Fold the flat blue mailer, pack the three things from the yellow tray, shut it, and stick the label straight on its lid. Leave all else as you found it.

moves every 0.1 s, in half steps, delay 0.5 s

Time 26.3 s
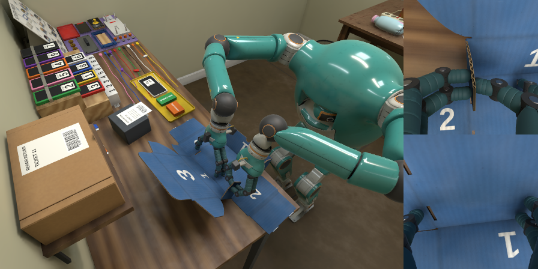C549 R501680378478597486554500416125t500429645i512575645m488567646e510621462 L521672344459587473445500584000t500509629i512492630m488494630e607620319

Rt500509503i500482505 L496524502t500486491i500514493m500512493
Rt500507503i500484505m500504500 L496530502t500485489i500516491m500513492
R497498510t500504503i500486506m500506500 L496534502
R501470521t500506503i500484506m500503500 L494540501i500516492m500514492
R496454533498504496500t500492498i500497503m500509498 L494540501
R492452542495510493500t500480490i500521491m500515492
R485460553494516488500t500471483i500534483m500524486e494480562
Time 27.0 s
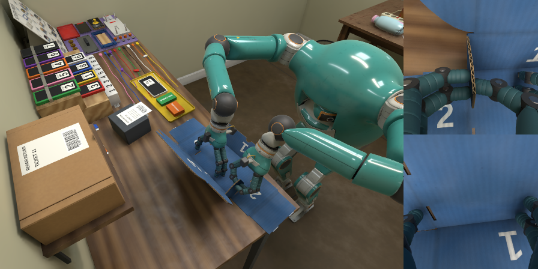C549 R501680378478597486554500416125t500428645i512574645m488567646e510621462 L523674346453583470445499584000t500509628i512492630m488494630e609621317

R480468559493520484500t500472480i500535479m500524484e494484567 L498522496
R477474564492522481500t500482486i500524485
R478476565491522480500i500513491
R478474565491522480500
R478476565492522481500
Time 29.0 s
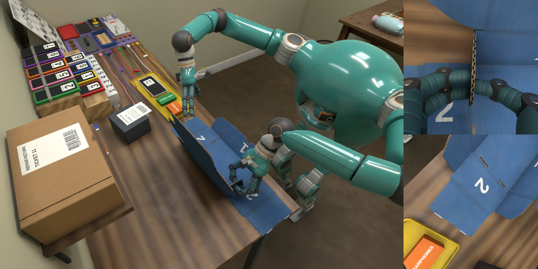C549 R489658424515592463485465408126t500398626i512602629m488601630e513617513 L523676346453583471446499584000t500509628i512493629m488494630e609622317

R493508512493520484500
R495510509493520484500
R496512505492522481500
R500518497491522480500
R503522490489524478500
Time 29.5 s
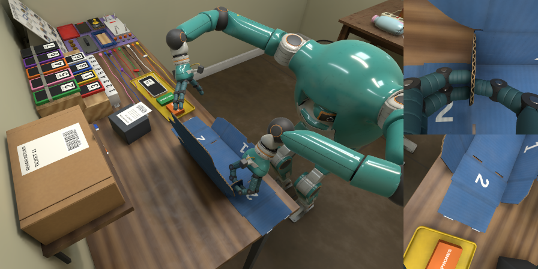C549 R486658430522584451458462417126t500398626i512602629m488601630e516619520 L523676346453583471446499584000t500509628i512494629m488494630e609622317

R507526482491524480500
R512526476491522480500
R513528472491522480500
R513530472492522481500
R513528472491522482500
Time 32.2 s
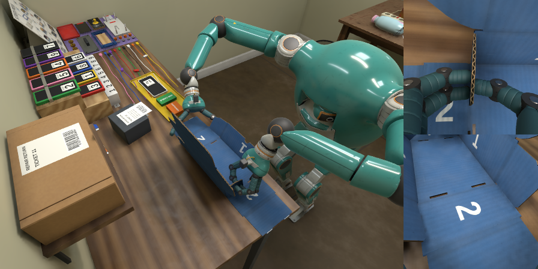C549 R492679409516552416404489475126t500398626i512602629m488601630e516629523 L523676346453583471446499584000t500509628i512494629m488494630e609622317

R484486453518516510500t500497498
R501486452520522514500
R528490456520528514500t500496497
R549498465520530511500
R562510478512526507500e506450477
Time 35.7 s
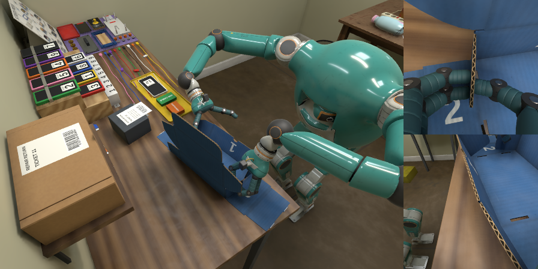C549 R511677410550548428418500443126t500398626i512602629m488601630e514643520 L523678346453583471446499584000t500509628i512493629m488494631e609623317

R495502491
R475504524494500495500
R455506549485500490500e515514545
R446506560482500488500
R449504556482500488500
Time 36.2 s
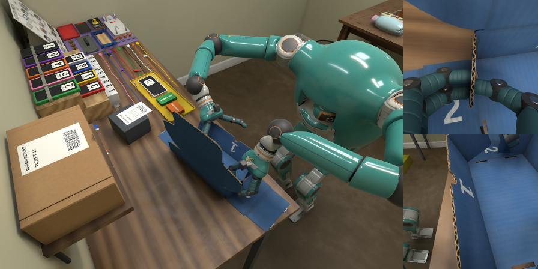C549 R517676395547558433418500442126t500398626i512602629m488601630e509642507 L523678346453583471446499584000t500509628i512494629m488494631e609623317

R469504534489500491500
R488502511
hold
hold
R472498518502496501500 L500510497
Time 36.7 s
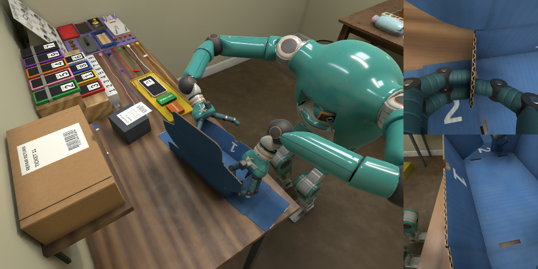C549 R510676402550549429418500442126t500398626i512602629m488601630e511645512 L523678346453583471446499584000t500509628i512494629m488494631e609623317

R444494537503492503500 L500506497
R433490544505492504500
R436492538505492504500e491488477
R435496519505494504500
R433502497503496503500
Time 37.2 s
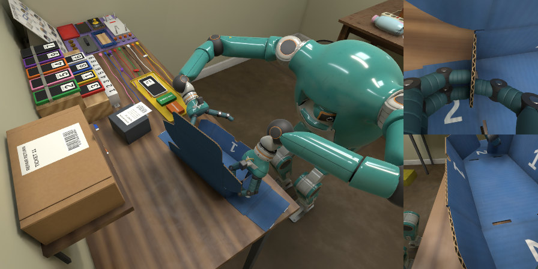C549 R506676406552544427418500442126t500398626i512602629m488601630e512647515 L523678346453583471446499584000t500509628i512494629m488494631e609623317

R433508474
R443510459
R478510451
R511508452
R530504463500502500500
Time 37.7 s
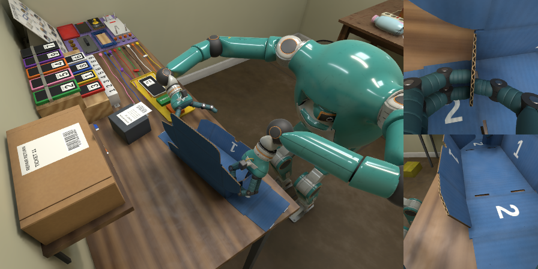C549 R489675416555548432422500437126t500398626i512602629m488601630e510646509 L523677346453583471446499584000t500509628i512494630m488494631e609623317

R539502478498504499500
R541504497497506497500e505500548
R541504510495506496500
R543504517495506496500
R543504517495506496500
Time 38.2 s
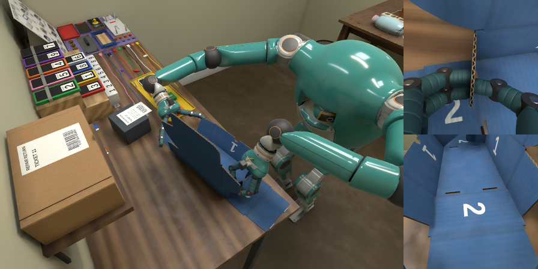C549 R481677405556548433423500436126t500398626i512602629m488601630e507648492 L523677346453583471446499584000t500509628i512494630m488494631e609623317

R543504517495506496500
R539504516497504497500
R524502512498502499500 L501516498
Ri500499501 L503522500
L503528500
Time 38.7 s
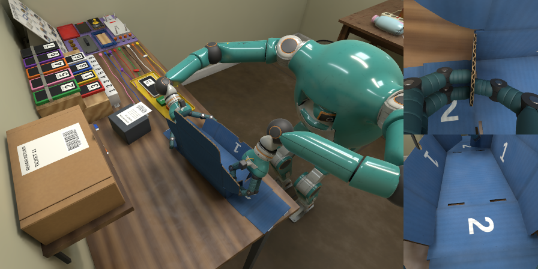C549 R491677405553545429420500440126t500398626i512603628m488601630e509649504 L523677346453583471446499584000t500509628i512494630m488494631e609623317

L501530498
L500528497
hold
hold
hold
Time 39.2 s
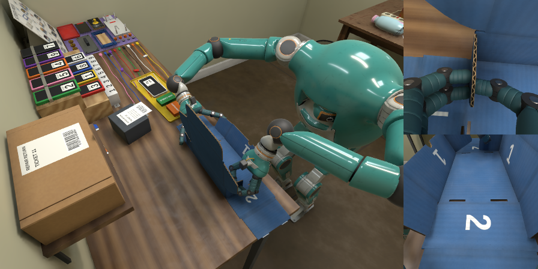C549 R499678408551542425418500443126t500398626i512603628m488601630e512649514 L524678346453583471446499584000t500509628i512494630m488494631e609623317

L498524496
R504500501 L498526496
R532498511500506497500 L498528496i500514492m500514490
R562494522501512496500i500500499e527488566
R569490517505510497500e526490557
R562490504510504498500e513482529
R552488483516502500500i500502498
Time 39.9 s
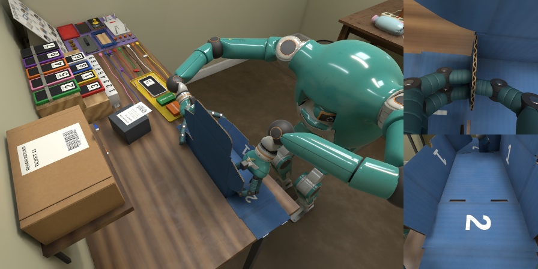C549 R499678408552542426418500443126t500398626i512602629m488601630e512649513 L524679347453583470446499584000t500509628i512494629m488494631e609624317

R549488465519500502500i500503498
R539492449516498505500
R526496436513496506500i500503498
R507498428511496506500
R495500434509498505500i500499501
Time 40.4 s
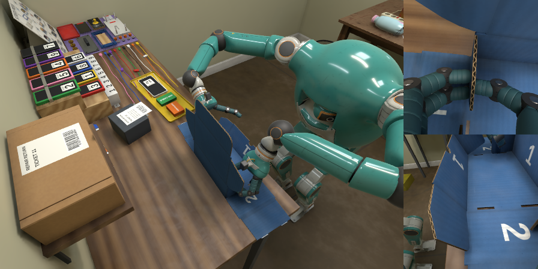C549 R512676411547544424414504449126t500398626i512600630m488601630e516646524 L524679347452583470446499584000t500509627i512494629m488494631e609624317

R493502458
R492502488
R474504523496500499500
R454506547490500497500i500500499e515502548
R444506560488502496500i500500499
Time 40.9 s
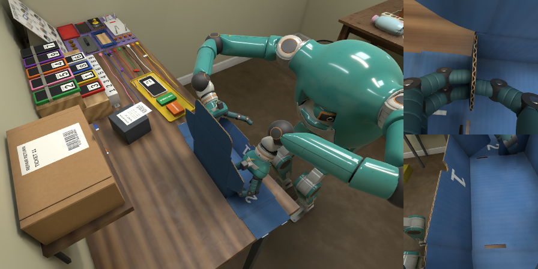C549 R521674396545557432414507449126t500398626i512604627m488601630e510644512 L524679347452583471446499584000t500509627i512494629m488494631e609624317

R443506557488506498500
R451508548492512504500
R461510538494518508500i500503498
R469510529497522510500
R470512524497526513500
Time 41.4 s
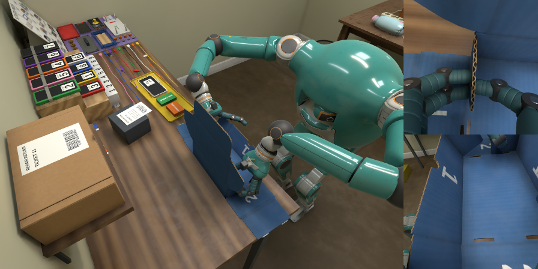C549 R515675400546555430414506449126t500398626i512601630m488601630e510645511 L524679347452583471446499584000t500509627i512493629m488494631e609624317

R468512523499530514500
R472512521499528514500
R483506512498518509500
R492504504
hold
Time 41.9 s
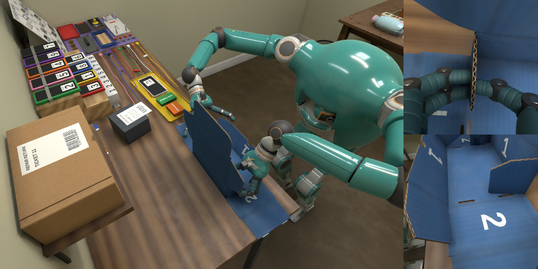C549 R503677411531552420407498463126t500398626i512603628m488601630e516643524 L524679347452583471446499584000t500509627i512494629m488494631e609624317

hold
R474494487504502501500
R449486477509504502500
R446482474510504500500
R458482476510506500500e479494465
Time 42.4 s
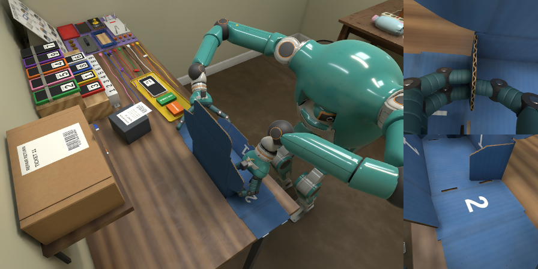C549 R498678415513552416403489479126t500398626i512603628m488601630e521637532 L524679347452583471446499584000t500509627i512494629m488494631e609624317

R463482470510508503500e481488464
R468484463513510506500
R479484457518516510500
R498488452522524511500
R525492453522528511500
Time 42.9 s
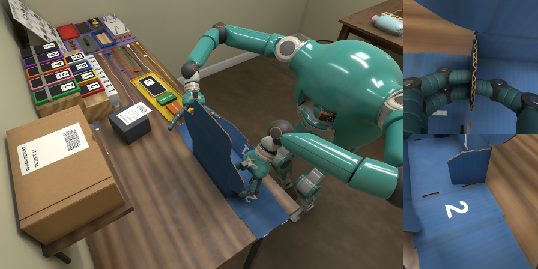C549 R489675411511557419402490480126t500398626i512603628m488601630e517638527 L524679347452583470446499584000t500509627i512493629m488494631e609624317

R546500460518530510500
R559510476512526507500
R560518490509520505500t500499500
R538516498503512503500
R510508500500502500500
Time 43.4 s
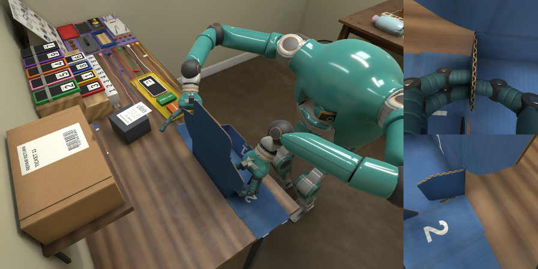C549 R485671401494570429401485493126t500398625i512603628m488601630e512634515 L524679347452583470446499584000t500509627i512493629m488494630e609624317

R488504508495490493500
R476502517488480490500
R470502522483476489500
R470502522483476489500t500500499
R472502518483476489500
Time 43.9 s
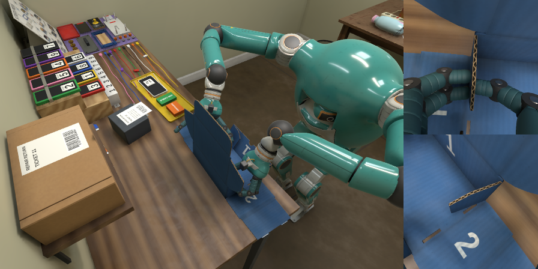C549 R497673397478574437403479509126t500398626i512603628m488601630e510631509 L524679347452583471446499584000t500509627i512494629m488494631e609624317

R476502517483476489500
R486504514483476489500
R498506512483474489500
R511510509484474487500
R520514504484474487500e500536497
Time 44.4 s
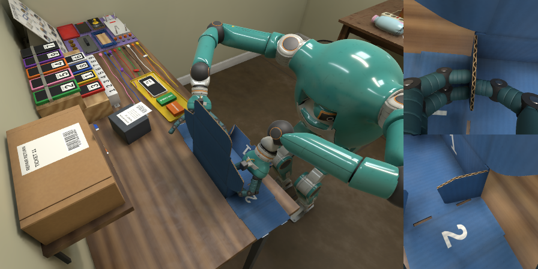C549 R491674401498568426401488492126t500398626i512603628m488601630e512632516 L524679347452583471446499584000t500509627i512494629m488494631e609624317

R526514500483474489500e498532493
R528514500483474489500
R531514500484474487500
R530516498484476487500
R518510500491486492500e502534491
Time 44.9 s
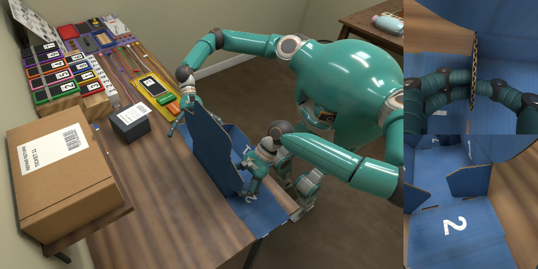C549 R492674405524554419405497470126t500399626i512603628m488601630e513641519 L524679347452583471446499584000t500509627i512494629m488494631e609624317

R506506499497496497500
hold
hold
R507504482497500497500
R515508469494500495500
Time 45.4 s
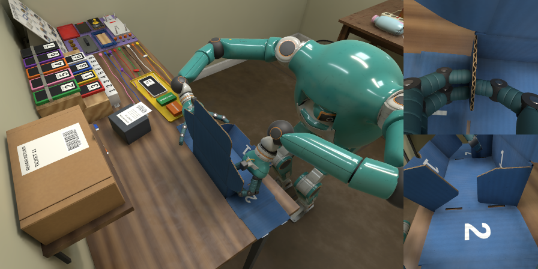C549 R500678405547538420414500449126t500399626i512603628m488601630e513651516 L524679347452583471446499584000t500509627i512494629m488494631e609624317

R518508465495500496500
R515504469496500499500t500504504i500495504m500495503
R514502470t500512510i500486509m500487508
R513502472m500487508
R505500481503500500500t500512510i500489507m500488508
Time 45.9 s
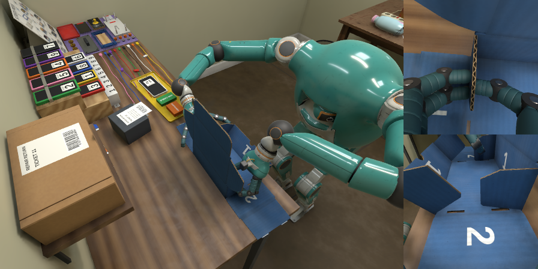C549 R502678403548535420414500449126t500399626i512603628m488601630e513654515 L524679347452583471446499584000t500509627i512494629m488494631e609624317

R496496492506500502500t500501501m500489508
R493492496506500502500t500501500i500500499m500498501
R493492496506500502500t500506502i500496501m500494502
R493494496506500505500t500514507i500492504m500491503
R490492497506500505500t500515507i500491505m500490504
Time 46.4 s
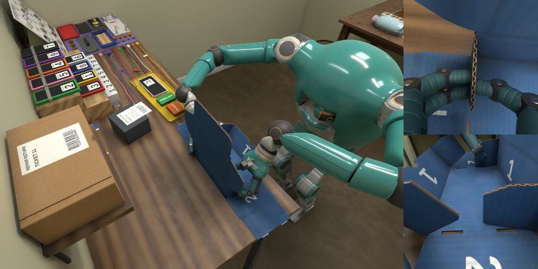C549 R506679396548533419414500449126t500408634i512592636m488590636e512658510 L524679347452583471446499584000t500509627i512493629m488494631e609624317

R490492500507500504500t500514507i500490505m500491505
R490492497507500504500t500511505i500492503m500490504
R490494497507500504500i500492503m500490504
R491492498506500502500t500516507i500486506m500484507
R493496499t500519508i500485508m500482508
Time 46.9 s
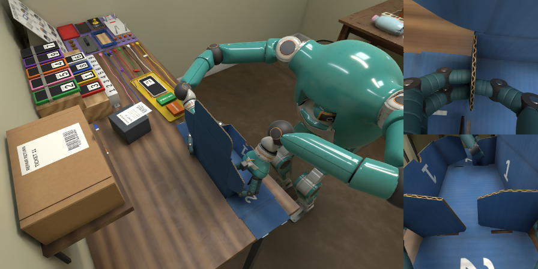C549 R505677395547538421414500449126t500414637i512587638m488583640e511655509 L524679347452583471446499584000t500509627i512493629m488494630e609624317

Rt500520508i500485507m500482507
Rt500521508
Ri500484505m500483505
Rm500484505
hold
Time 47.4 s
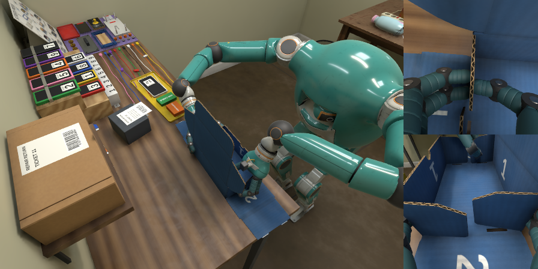C549 R503674395546545424414500448126t500422643i512575644m488575645e510651507 L524679346452583471446498584000t500509627i512493629m488494630e609624317

Rt500522507i500484505
hold
Ri500483506m500485504
hold
Rt500521507i500481506m500486504 Lt500488493i500511494m500511493
L500522497t500496498i500504498m500504498
L500516497t500501500i500499500m500499500
Ri500480506m500487504 L500510497t500502500i500498500m500498500
L498504499t500504500i500496500m500496500
Rt500520507i500479506 L498498499t500504500i500496500m500496500
L500496500t500513501i500488501m500486500
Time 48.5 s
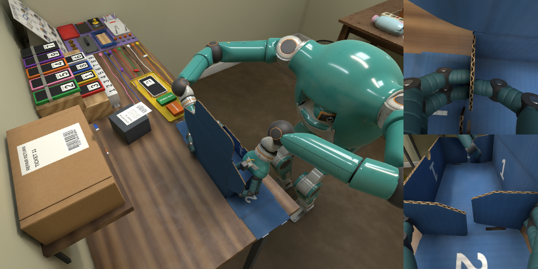C549 R503674395546545423414500448126t500420643i512574645m488574646e510651507 L524679346452583471445498584000t500509627i512493629m488494630e609624317

R500502500502500501500 L500496500t500510502m500488500
L499490502499500502500i500491501
R500500500 L499462507492502509500
L502434517489504517500m500499500
L504420521488504521500e506464505
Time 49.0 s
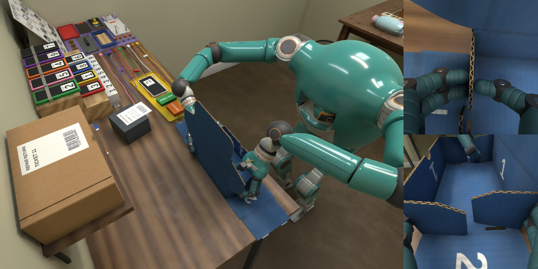C549 R502674395546545423414500448126t500420643i512574646m488574646e510651507 L524680346454584471446500584007t500513627i512489629m488490631e608624317

Ri500478507m500488504 L496418520488504521500e504460508
L472426521491502514500
L448440520495500506500
L438458509
L443476495
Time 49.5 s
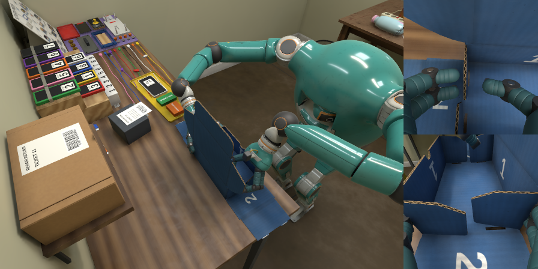C549 R502674395546545424414500448126t500420643i512574646m488574646e510651507 L524672348448579468447500585026t500522629i512479631m488479631e609621317

L447488483
L454496478
L470500483
R504502498 L497500495
R504500485t500517503i500495501m500484502 L544500500507502495500
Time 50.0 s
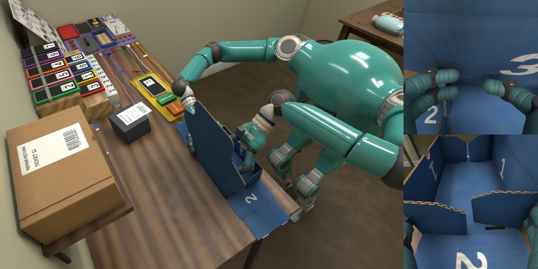C549 R502675395546545424414500448126t500420643i512574646m488574646e510651507 L513653352440571463448500586026t500522629i512479630m488479631e604613323

R507500472500498500500t500513501i500499500 L586500495513502490500
R509500464500498500500t500511501m500488501 L599504480517502485500
R506500474t500508499i500498499m500492499e495496478 L566506479513502487500e558494470
Rt500507498i500495499m500493499 L524504489
Rt500507497i500494498m500493498 L503502500503500497500
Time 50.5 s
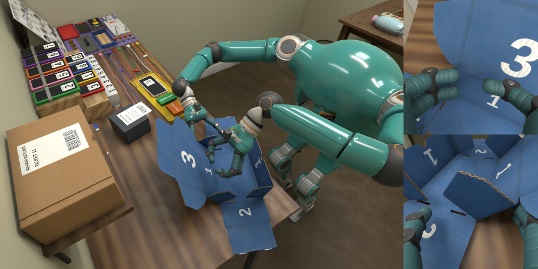C549 R503675394546545424414500449102t500439650i512554652m488563649e510651507 L507652349440571464449500586026t500522629i512479630m488479631e600614325

Rt500508497i500492498m500492498
Rt500509497i500491497m500491498
Rt500482497i500512496m500516498 L502504504500500497500
R506502499498504499500i500517496 L509528523501506486500
R510504500494506498500t500493499i500502498m500503499 L519554544501510473500
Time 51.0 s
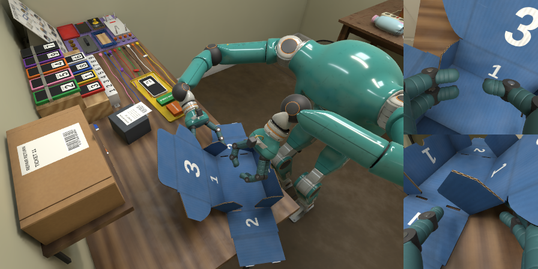C549 R504675388547545424415500448076t500455650i512551651m488546650e508651501 L523653346446579473450495586026t500522629i512479630m488479631e613613317

R512506502493508496500t500498499i500500499m500501499 L524566553501512467500
R513506500493508496500t500496500i500502500m500503499 L523568555502512466500
R511506499494508498500t500484500i500514500m500516500 L520568552502510468500
R511506499495508496500t500495500i500502500m500504500 L516568547503508474500
R514504499495508496500t500493500i500506500m500507500 L508566535503506484500
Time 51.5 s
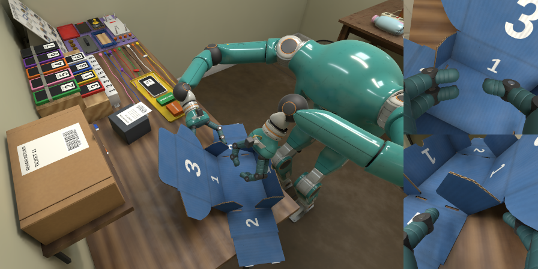C549 R505675388546544423414500449092t500446646i512556647m488554648e509651502 L524657350451584475452498588026t500522629i512479630m488479631e612613318

R514504499494508498500t500499499m500502499 L501564521
R513502500t500488500i500512500m500512500 L497554510e486520504
R513500500498502499500t500494500i500502499m500503499 L499540502500500500500
R513500500t500492500i500508500m500508500 L500520500
R514504499t500499500i500503500m500502500
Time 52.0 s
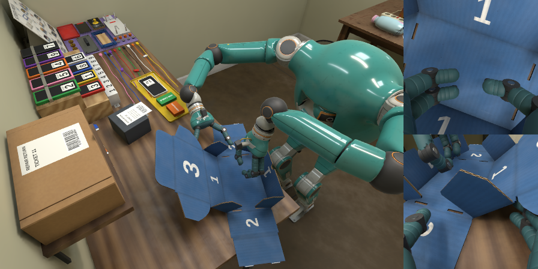C549 R508676388541538417410500456103t500439646i512559647m488559647e510653507 L530676363474594480461508592026t500522629i512479630m488479631e601618324

R516504500t500491497i500514497m500512497 Lm500500502
R521502499t500498500i500503500m500503500
R524502499500502500500t500490496i500509496m500510496
R528502497t500498500i500501500m500502500 Lt500501502m500501503
R527504496500504500500t500490494i500510493m500510494
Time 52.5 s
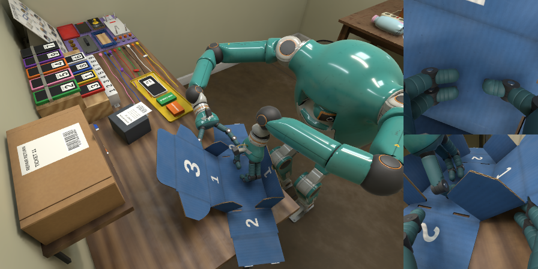C549 R511677388538536415409500459122t500429646i512569647m488568647e511654510 L530685365474595480462509592026t500522629i512479630m488478629e598623325

R527502496500504500500t500498499i500503498m500503499
R527502496500504500500t500490493i500511492m500510493
R527502496500504500500t500499500i500501499m500501500 Lm500500503
R525502495500504500500t500492494i500508494m500508494
R525502495500504500500t500498498i500501499m500502498 Lt500501502m500500504
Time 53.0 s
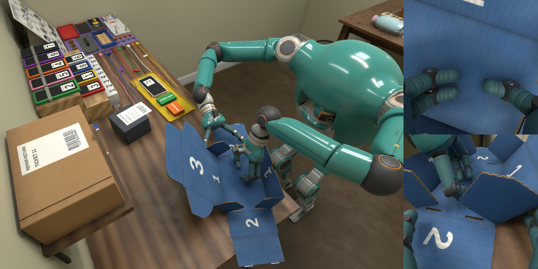C549 R518677388537536414408500460126t500421644i512581643m488578644e512654511 L530685365474595481462509592026t500522629i512479630m488478629e598623325

R526502493500504500500t500490491i500508493m500511492
R526504493500506500500t500486488i500513490m500516490
R518504491498514499500i500514489
R513500487496520499500i500514488
R516492487494514498500i500510491e487408474
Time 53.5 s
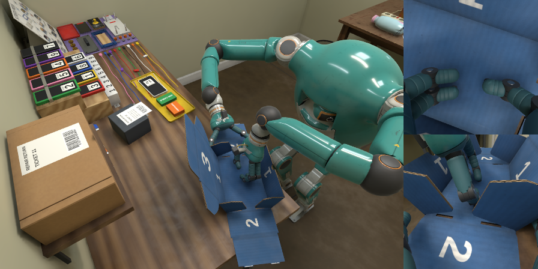C549 R524678387533536413406500465126t500413638i512593634m488586639e512651512 L530684365474595481462509592026t500522629i512479630m488479630e598623325

R506492492497512497500e491406467
R492498494500514500500
R489502494500516503500i500500499
R494502498502512501500t500507507i500494506m500491506
R493496499504506501500t500512510i500493506m500486508
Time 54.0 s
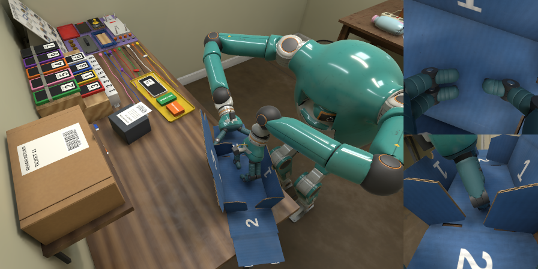C549 R529678384522534409403500476126t500399626i512604627m488603629e510641511 L530684365474595480462509592026t500522630i512479630m488479630e598623325

R493494499507500501500t500512510i500496503
R490494500509498502500t500513510i500497502m500489507 Lm500499503
R491492498507498504500t500511508m500503498
R491490498507500504500t500503501i500497503m500496502
R490490497506500502500t500506502i500492506m500491504 Lt500501500
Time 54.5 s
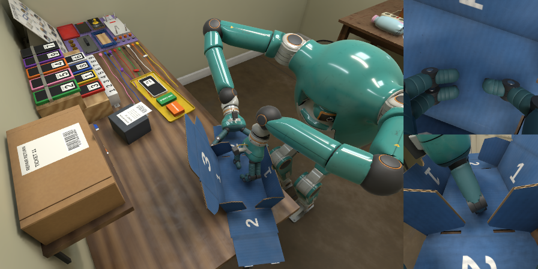C549 R529677383513533406401500487126t500399627i512607625m488602629e509623503 L530684365474595480462509592026t500522630i512479630m488479630e598623325

R490492497507500501500t500511504i500487509m500484507
R490492500509500502500t500512505i500487509m500488506
R491490498509498502500t500512505i500489507m500490505 Lm500498504
R491492498t500511505m500492504
R493494496t500514506i500493503m500489505
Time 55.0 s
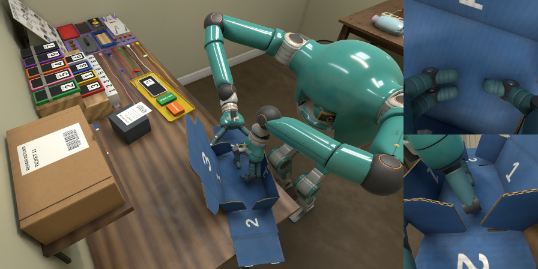C549 R527676384512540409401500487126t500413638i512602629m488590636e510617502 L530684365474595480462509592026t500522630i512479630m488479630e598623325

Rt500514506i500494502m500489505
Rt500515506m500488505
Rt500519508i500493503m500483507 Lm500497504
R493498496500502500500i500489505m500486506
Rt500519507m500486506
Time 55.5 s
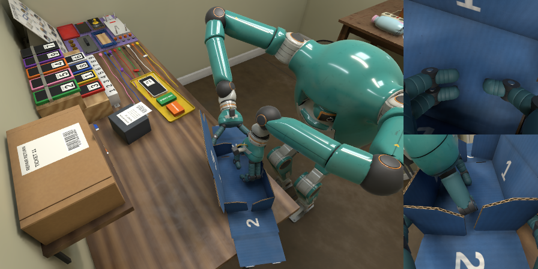C549 R525674384512545412401500487126t500420641i512589638m488579642e511611501 L530684365474595480462509592026t500523629i512479630m488479630e598623325

R492498494t500520507i500491504m500486505 Lm500497504
Rm500487505
R492500494t500518506
Ri500495502 Lt500500501m500497504
Rm500488504 L503510500
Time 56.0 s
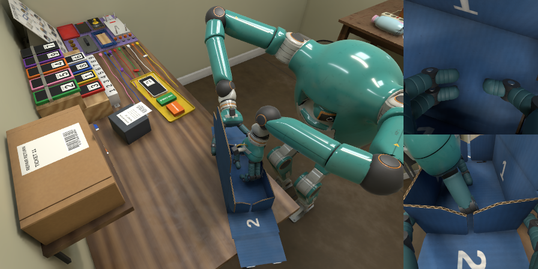C549 R525674384512545412401499486126t500423643i512578642m488575645e512611501 L530684365474595480462509592027t500523629i512479630m488479630e598623325

Ri500494503 L501498498
R492500494501502498500i500493503 L498492499m500497504
R492500501501496498500 L493494499499498502500t500500499
R491500505500492500500t500522505i500482506m500480504 L489496501499496502500m500499501
R483502505500488500500t500522505i500481507 L487498503499494502500m500500499
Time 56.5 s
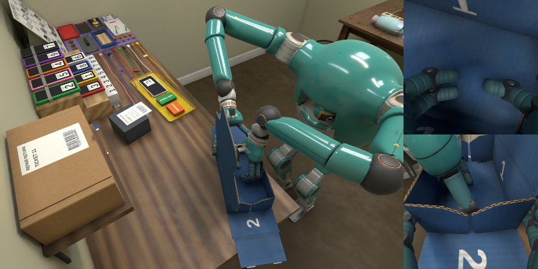C549 R525674385513545412401499486126t500423644i512575644m488575646e512611501 L530684365474595480462509592027t500522630i512479630m488479630e598623325

R476502501500486500500 L485498503500494503500m500502497
R470502502500486500500t500522505i500481506m500482504 L483498505497494503500m500503497
R469502503500484500500 L482498506497494503500
R469502503500482500500t500522505i500480506 L481498505499494502500
R470502502500482500500e496546499 L479498504499494502500
